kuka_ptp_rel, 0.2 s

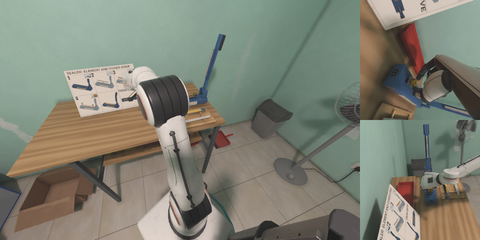R joints 12 17 94 -80 67 17, 610 -329 97, -38 -59 -71, 84 -55 0, 4, tips 28 45 176, 30 93 178, 8 47 117, -13 44 112, -26 45 102. Torso joints 344. Base. Camera 2 100 566, 54 -49 -68, -68 -73 0

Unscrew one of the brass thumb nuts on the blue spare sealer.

PTP_REL {A1 -0.09, A2 -0.08, A3 0.12, A4 -0.04, A5 0.06, A6 0.07}
GRIP(7.9)
SET_thumb({thumb_x -0.6, thumb_y -8.7, thumb_z 2.2})
